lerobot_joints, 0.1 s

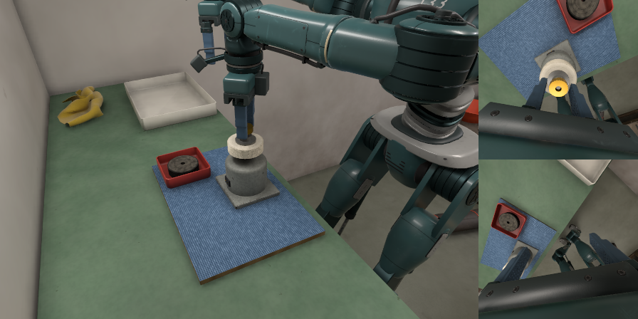R joints 111 61 -91 110 -74 103 -85, 406 -277 256, -1 0 -100, -70 -72 1, 110. L joints 96 8 -90 83 -84 92 -146, 454 -32 171, 0 0 -100, -66 -75 0, 41. Torso joints 401. Base. Camera 703 500 489, -33 -76 -56, -91 42 -3
{"right_j1.pos": 110.6, "right_j2.pos": 60.9, "right_j3.pos": -91.3, "right_j4.pos": 109.7, "right_j5.pos": -73.9, "right_j6.pos": 102.6, "right_j7.pos": -85.3, "right_grip.pos": 100, "left_j1.pos": 95.9, "left_j2.pos": 7.9, "left_j3.pos": -89.8, "left_j4.pos": 82.8, "left_j5.pos": -84.1, "left_j6.pos": 91.9, "left_j7.pos": -146.5, "left_grip.pos": 37, "t1.pos": 401.4, "forward.pos": 0.0, "left.pos": 0.0, "turn_left.pos": 0.0}

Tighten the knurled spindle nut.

{"right_j1.pos": 110.6, "right_j2.pos": 60.9, "right_j3.pos": -91.4, "right_j4.pos": 109.8, "right_j5.pos": -74.0, "right_j6.pos": 102.6, "right_j7.pos": -85.2, "right_grip.pos": 100, "left_j1.pos": 96.2, "left_j2.pos": 8.1, "left_j3.pos": -90.2, "left_j4.pos": 82.9, "left_j5.pos": -83.7, "left_j6.pos": 91.3, "left_j7.pos": -145.5, "left_grip.pos": 38, "t1.pos": 401.8, "forward.pos": -0.1, "left.pos": -0.3, "turn_left.pos": 0.0}
